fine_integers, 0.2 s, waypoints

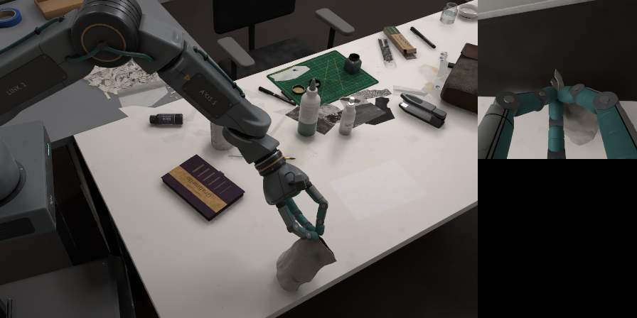R 689 -332 911, 35 -69 -63, -82 9 -56, 1, tips 0 -8 144, 8 4 143, -8 3 143. Camera 373 -811 1683, 22 66 -71, 95 -31 0
68870,-33239,91053,15732,-22239,12854,68,0,-814,14383,751,419,14329,-784,265,14342

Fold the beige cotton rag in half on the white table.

67677,-34647,91861,17664,-20183,12477,0,0,-200,13972,-236,-179,13716,306,-177,13706
